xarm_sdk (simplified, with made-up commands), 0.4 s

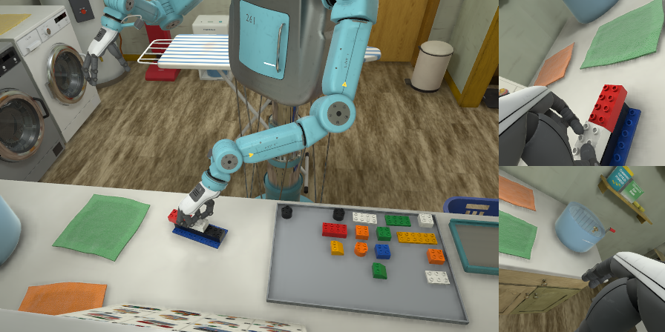R 476 -308 282, 0 0 -100, 100 0 0, 96, tips 15 -12 123, 21 106 124, 4 106 125. L 545 181 46, 0 0 -100, -99 14 0, 9, tips 18 -30 107, 18 -62 109, 7 -45 62. Base. Camera 823 729 794, -48 -56 -68, -73 68 -5
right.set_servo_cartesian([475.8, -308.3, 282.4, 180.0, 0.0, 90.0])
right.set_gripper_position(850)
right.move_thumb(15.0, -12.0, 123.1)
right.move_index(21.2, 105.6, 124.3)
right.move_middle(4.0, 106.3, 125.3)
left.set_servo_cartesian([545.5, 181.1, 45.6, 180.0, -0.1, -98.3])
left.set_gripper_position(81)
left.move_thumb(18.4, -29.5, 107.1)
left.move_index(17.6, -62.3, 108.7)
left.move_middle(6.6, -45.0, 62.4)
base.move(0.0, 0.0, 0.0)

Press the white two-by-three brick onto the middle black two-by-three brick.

right.set_servo_cartesian([476.0, -308.2, 282.2, 180.0, 0.0, 90.0])
left.set_servo_cartesian([543.1, 182.3, 33.9, 179.6, 0.4, -98.8])
left.set_gripper_position(0)
left.move_thumb(16.9, -39.5, 102.0)
left.move_index(20.0, -50.9, 103.2)
left.move_middle(6.6, -44.5, 62.8)
base.move(-0.1, 0.1, 0.0)
